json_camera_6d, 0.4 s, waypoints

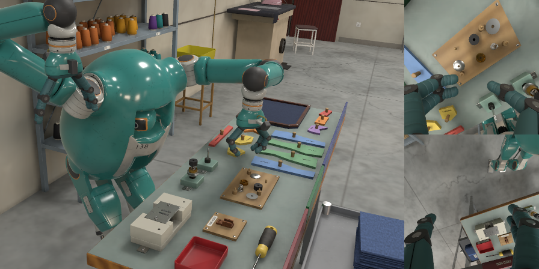R -329 -58 1040, -6 92 39, 65 -26 71, 126, tips 0 -75 146, 12 74 147, -12 74 147. L 138 58 1313, -6 92 38, -88 13 -45, 47, tips 0 35 134, 12 -29 131, -12 -29 131. Base. Camera 1495, 6 -92 -39
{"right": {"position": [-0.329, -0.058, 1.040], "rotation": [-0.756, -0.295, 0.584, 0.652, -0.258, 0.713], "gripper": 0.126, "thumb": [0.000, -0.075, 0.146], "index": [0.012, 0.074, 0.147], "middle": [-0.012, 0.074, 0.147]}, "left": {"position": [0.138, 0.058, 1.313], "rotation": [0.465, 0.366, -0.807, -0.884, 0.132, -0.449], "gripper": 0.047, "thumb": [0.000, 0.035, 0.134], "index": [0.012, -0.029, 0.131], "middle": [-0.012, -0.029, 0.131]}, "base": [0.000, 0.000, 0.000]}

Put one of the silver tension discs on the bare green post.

{"right": {"position": [-0.329, -0.058, 1.040], "rotation": [-0.756, -0.295, 0.584, 0.652, -0.258, 0.713], "gripper": 0.126, "thumb": [0.000, -0.075, 0.146], "index": [0.012, 0.074, 0.147], "middle": [-0.012, 0.074, 0.147]}, "left": {"position": [0.166, 0.082, 1.331], "rotation": [0.364, 0.374, -0.853, -0.929, 0.086, -0.359], "gripper": 0.038, "thumb": [0.000, 0.032, 0.130], "index": [0.012, -0.027, 0.131], "middle": [-0.012, -0.027, 0.131]}, "base": [0.000, 0.000, 0.000]}
